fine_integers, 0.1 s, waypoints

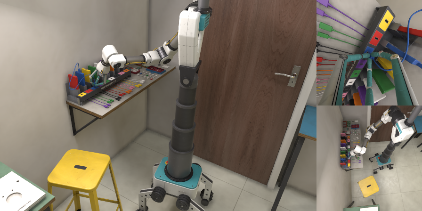R 629 -44 909, 49 -10 -87, 85 -19 50, 2, tips 0 -4 197, 8 6 198, -7 5 199. Base. Camera -278 1327 1737, 27 -81 -52, -94 -34 4
62901,-4442,90868,21086,16897,4554,220,0,-396,19710,804,642,19848,-657,498,19866,0,0,0

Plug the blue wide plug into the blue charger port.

62985,-4571,89940,21159,16957,4438,3448,0,1205,18960,-2639,-1085,18051,2843,-1201,17915,29,40,5
